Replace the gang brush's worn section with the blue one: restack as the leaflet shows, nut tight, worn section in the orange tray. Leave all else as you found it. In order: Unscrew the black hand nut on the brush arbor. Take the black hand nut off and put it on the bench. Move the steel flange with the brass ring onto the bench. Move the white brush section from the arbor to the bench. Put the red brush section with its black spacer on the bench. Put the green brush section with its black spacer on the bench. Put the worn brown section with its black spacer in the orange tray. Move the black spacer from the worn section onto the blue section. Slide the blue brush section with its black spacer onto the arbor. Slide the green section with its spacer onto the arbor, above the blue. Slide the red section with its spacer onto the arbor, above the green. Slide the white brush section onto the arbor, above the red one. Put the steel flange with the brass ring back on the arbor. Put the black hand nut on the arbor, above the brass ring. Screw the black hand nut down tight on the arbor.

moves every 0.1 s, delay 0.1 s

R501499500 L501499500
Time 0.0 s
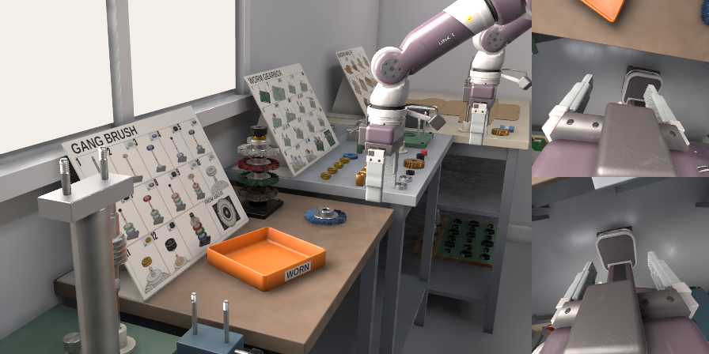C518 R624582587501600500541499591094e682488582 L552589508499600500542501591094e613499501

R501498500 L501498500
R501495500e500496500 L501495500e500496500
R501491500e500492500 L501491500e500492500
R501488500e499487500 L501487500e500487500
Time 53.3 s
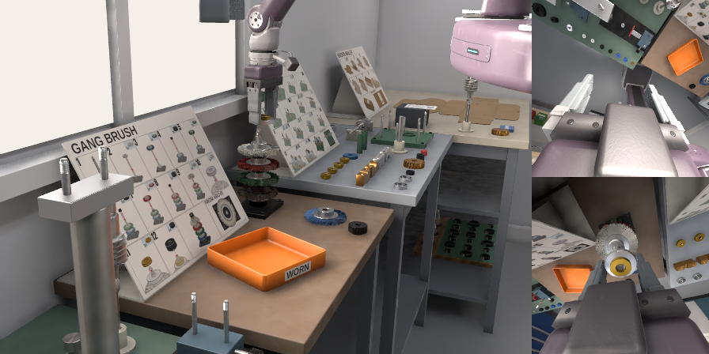C518 R499572591500600500555500583055e539465563 L487509404500600499509501600094e547419417

R537508509500504500500
R532514508500503500500
R524515506500503499500
R518516504500503499500
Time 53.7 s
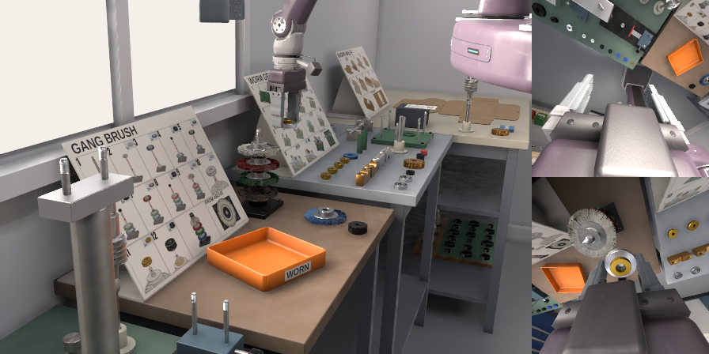C518 R512578594500600500559500580055e544464568 L487509405500600499509501600094e547419417

R514516503500503500500
R512516502501503500500
R511515502501503500500
R510515502500503500500
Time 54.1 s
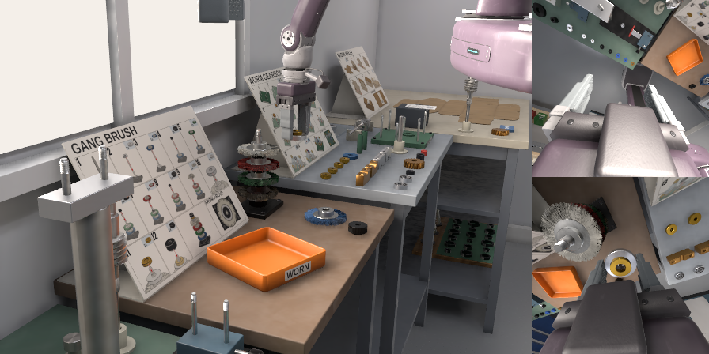C518 R517585596500600500563500578055e545469570 L487509405500600499509501600094e547419417

R508515501500503500500
R507515501
R507516500500502501500
R506515501500502501500
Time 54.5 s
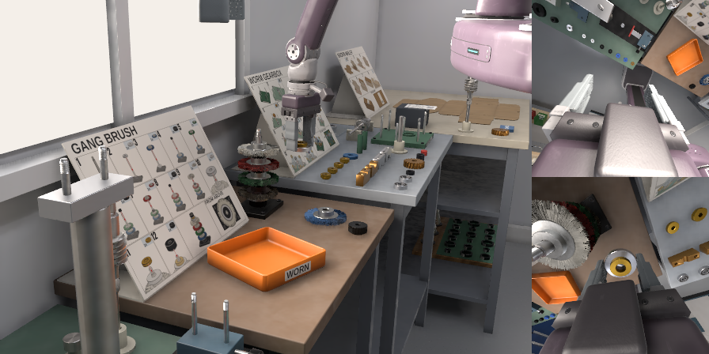C518 R520593597500600499565500576055e546475572 L487509405500600499509501600094e547419417

R506515501501502500500
R506515500501502500500
R506515500500502500500
R506515500500502500500
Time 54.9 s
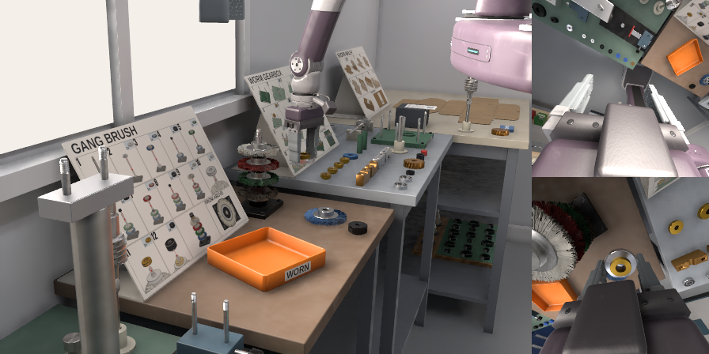C518 R522600597500600500568500574055e546482574 L487509405500600499509501600094e547419417

R506515501
R506515501500502501500
R506515501
R506516500500502500500
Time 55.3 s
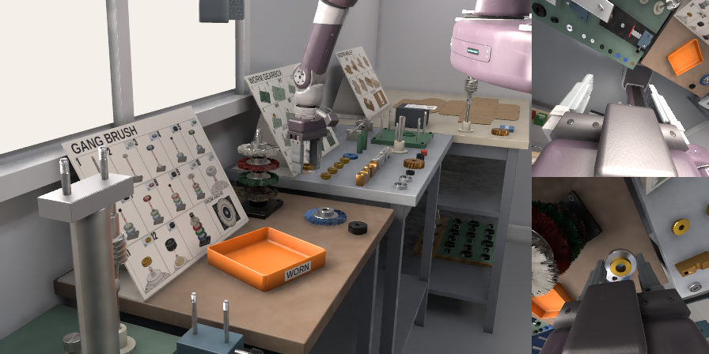C518 R524607598500600499570501572055e547488575 L487509405500600499509501600094e547419417

R505515501501502500500
R505515501501502500500
R505515500501502500500
R504516500500502500500
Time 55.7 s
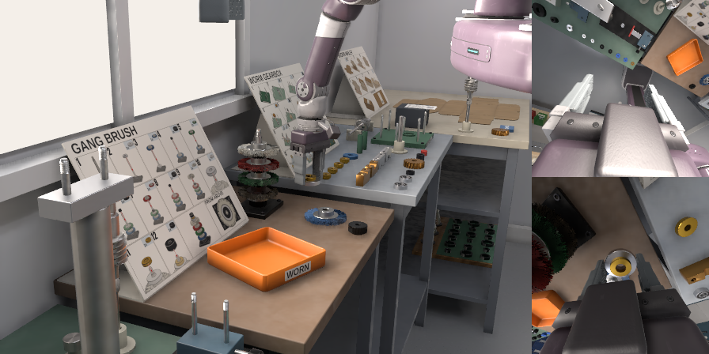C518 R526615598500600500572500570055e548495575 L487509405500600499509501600094e547419417

R504515500
R503515500
R502515500
R502515499
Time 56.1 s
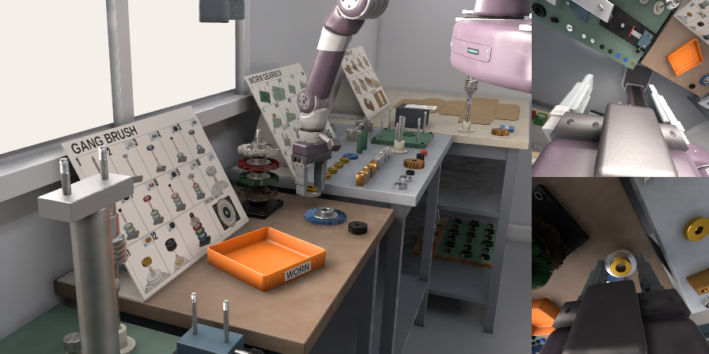C518 R527622599500600500572500569055e550503575 L487509405500600499509501600094e547419417

R501514499
R501512499
R501510499
hold
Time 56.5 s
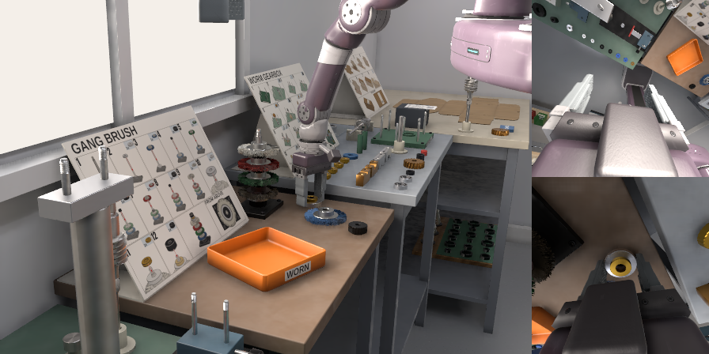C518 R527628599500600500572500569055e551510574 L487509405500600499509501600094e547419417

hold
hold
hold
hold
R501500499500500500524
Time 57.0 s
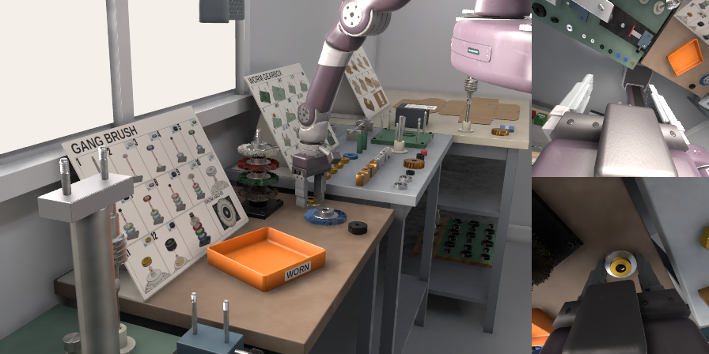C518 R527628599500600500572500569055e551510574 L487509404500600499509501600094e547419417

hold
hold
hold
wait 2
R501492499
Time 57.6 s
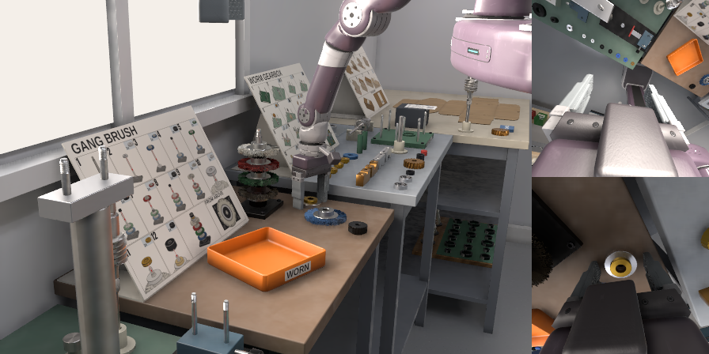C518 R527628599500600500572500569079e551510574 L487509405500600499509501600094e547419417

R501484499500500500484
R500472499
R498461497
R494452494500497500500
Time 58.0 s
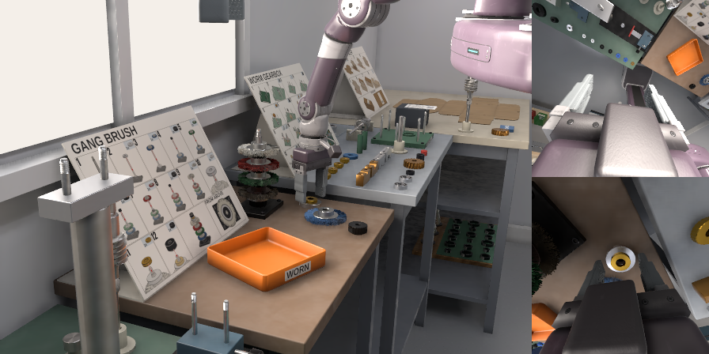C518 R526620598500600500572500569063e549498575 L487509405500600499509501600094e547419417

R492448490500495500500
R490446487500494500500
R489446487499494499500
R486448487499494499500
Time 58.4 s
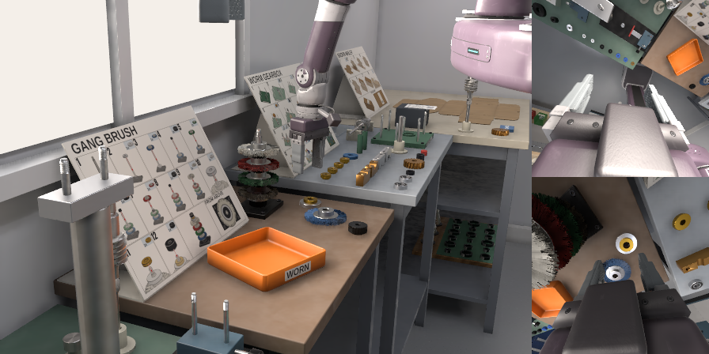C518 R523599594499600501567500574063e546476572 L487509405500600499509501600094e547419417

R482450488499494500500
R474454490499493500500
R466459492499493499500
R457470495499493499500
